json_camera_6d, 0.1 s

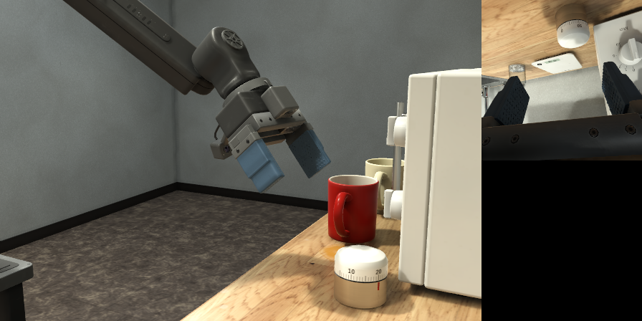R 64 11 639, 49 83 -27, 65 -15 74, 91. Camera 282, -1 -98 -18
{"arm": {"position": [0.064, 0.011, 0.639], "rotation": [-0.575, 0.540, 0.615, 0.654, -0.149, 0.742], "gripper": 0.091}}

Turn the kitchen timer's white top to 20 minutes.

{"arm": {"position": [0.036, -0.007, 0.639], "rotation": [-0.541, 0.611, 0.578, 0.637, -0.151, 0.756], "gripper": 0.094}}
